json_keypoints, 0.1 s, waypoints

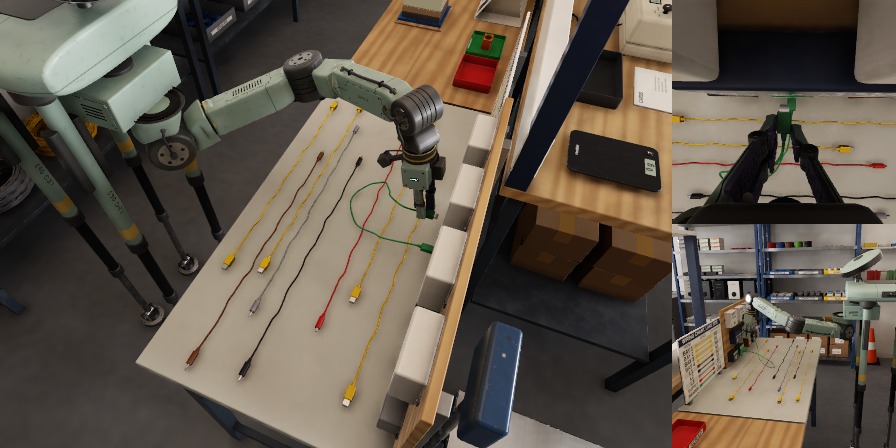R 836 57 975, 21 0 -98, 1 -100 0, 17. Base. Camera 882 -548 1664, -23 56 -79, 92 38 0
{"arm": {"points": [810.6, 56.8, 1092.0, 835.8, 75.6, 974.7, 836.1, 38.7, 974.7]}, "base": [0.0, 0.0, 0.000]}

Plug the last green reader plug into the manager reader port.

{"arm": {"points": [812.0, 56.9, 1091.7, 837.2, 67.2, 974.4, 837.3, 47.2, 974.4]}, "base": [0.1, 0.0, 0.000]}
